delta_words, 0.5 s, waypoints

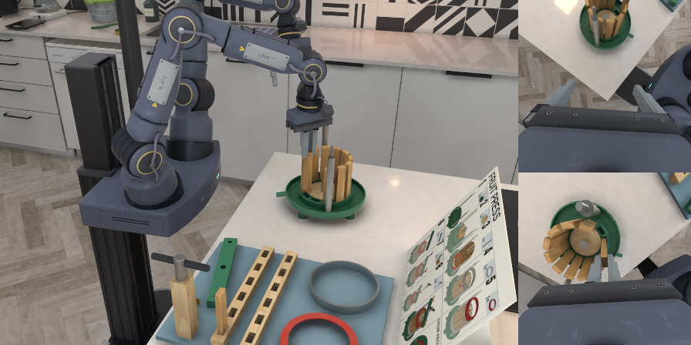R 120 609 1197, 0 100 0, -89 0 -46, 10. L 99 514 1475, 10 91 -39, -97 -1 -26, 110. Base. Camera 789, -1 49 87, 100 1 0

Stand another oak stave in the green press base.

R left 1 down 6 near 2 close 10 L right 0 tipaway 0 B500500500
